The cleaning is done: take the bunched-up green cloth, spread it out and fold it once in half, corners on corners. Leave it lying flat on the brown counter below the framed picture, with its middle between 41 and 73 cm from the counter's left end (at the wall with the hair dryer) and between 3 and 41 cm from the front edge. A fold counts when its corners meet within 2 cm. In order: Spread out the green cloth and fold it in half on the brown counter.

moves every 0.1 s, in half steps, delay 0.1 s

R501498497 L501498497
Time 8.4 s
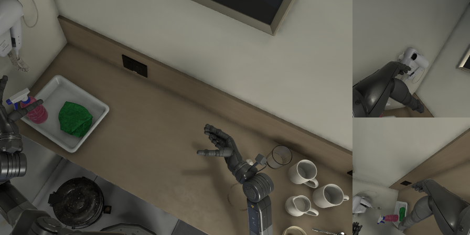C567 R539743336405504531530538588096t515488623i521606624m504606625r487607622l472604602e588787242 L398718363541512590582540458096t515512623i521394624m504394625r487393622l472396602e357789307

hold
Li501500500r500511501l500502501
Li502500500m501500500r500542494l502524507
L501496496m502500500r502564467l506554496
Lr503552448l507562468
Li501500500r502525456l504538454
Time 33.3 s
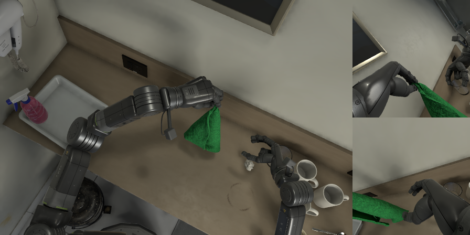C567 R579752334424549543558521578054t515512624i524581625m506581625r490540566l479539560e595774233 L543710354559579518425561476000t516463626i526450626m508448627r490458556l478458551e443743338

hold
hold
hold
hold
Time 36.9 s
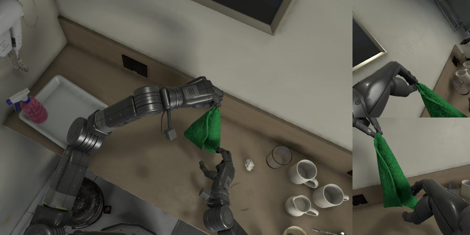C567 R547764327461556573575473561054t515512624i524581625m506581625r490540566l479539560e593786229 L543710354559579518425561476000t516463626i526450626m508448627r490458556l478458551e443743338

hold
hold
hold
hold
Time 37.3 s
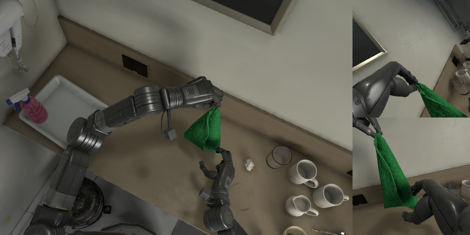C567 R547764327461556573575473561054t515512624i524581625m506581625r490540566l479539560e593786229 L543710354559579518425561476000t516463626i526450626m508448627r490458556l478458551e443743338

hold
hold
hold
hold
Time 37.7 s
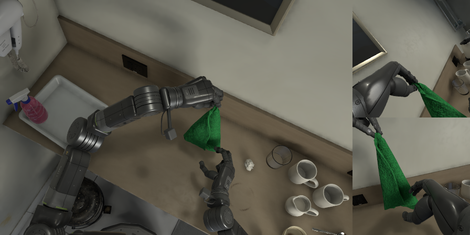C567 R547764327461556573575473561054t515512624i524581625m506581625r490540566l479539560e593786229 L543710354559579518425561476000t516463626i526450626m508448627r490458556l478458551e443743338

hold
R485506512t500506500i500496500m500496500
R473512525i500495500m500495500
R462518535i500495500m500495500
R463516533t500504500i500495500m500495500
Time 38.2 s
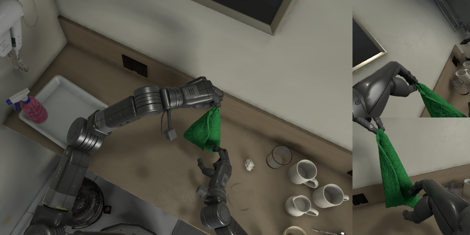C567 R544766330461556573575473561046t515517624i524577625m506577625r490540566l479539560e592787232 L543710354558579518425561476000t516463626i526450626m508448627r490458556l478458551e443743338

R465514528t500503500i500495500m500495500
R471510521t500503500i500495500m500495500 L497496497
R480506514502500499500t500503500i500495500m500495500
R489502510t500504500i500495500m500495500
